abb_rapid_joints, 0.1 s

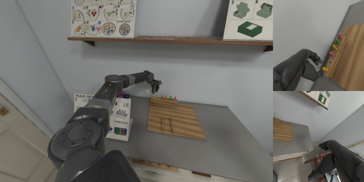R joints 126 50 -63 104 96 -115 55, 352 -233 587, 0 0 -100, 100 0 0, 96, tips 15 -12 123, 21 106 124, 4 106 125, -13 107 122, -28 104 102. L joints 81 53 -90 51 88 -44 4, 626 497 156, 0 0 -100, -100 -9 0, 24, tips 15 -27 125, 24 -66 126, 6 -66 125, -10 -40 66, -22 -39 59. Torso joints 393. Base. Head 50 35. Camera 48 69 662, 52 63 -58, 77 -64 0
T_ROB_R: MoveAbsJ [125.8,49.7,-63.0,103.5,96.0,-115.4,55.2], vmax, fine, tool0;
T_ROB_R: g_MoveTo 96.0;
T_ROB_R: Set_thumb [15.0,-12.1,123.1];
T_ROB_R: Set_index [21.1,105.7,124.2];
T_ROB_R: Set_middle [4.0,106.3,125.3];
T_ROB_R: Set_ring [-12.5,106.7,121.6];
T_ROB_R: Set_little [-28.1,104.4,102.2];
T_ROB_L: MoveAbsJ [80.8,52.8,-90.1,50.8,87.8,-43.7,4.5], vmax, fine, tool0;
T_ROB_L: g_MoveTo 23.8;
T_ROB_L: Set_thumb [14.9,-27.4,124.7];
T_ROB_L: Set_index [23.7,-66.1,125.8];
T_ROB_L: Set_middle [6.5,-66.3,125.2];
T_ROB_L: Set_ring [-9.7,-40.1,65.8];
T_ROB_L: Set_little [-21.7,-39.5,59.4];
Set_torso [393.4];
Set_base [0.0,0.0,0.0];
Set_head [50.4,35.5];

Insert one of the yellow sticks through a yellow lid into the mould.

T_ROB_L: MoveAbsJ [78.5,51.8,-89.6,48.9,88.1,-41.5,3.2], vmax, fine, tool0;
T_ROB_L: g_MoveTo 23.9;
T_ROB_L: Set_middle [6.4,-66.4,125.2];
T_ROB_L: Set_ring [-9.7,-40.1,65.9];
T_ROB_L: Set_little [-21.6,-39.5,59.4];
Set_base [0.1,-0.2,0.0];
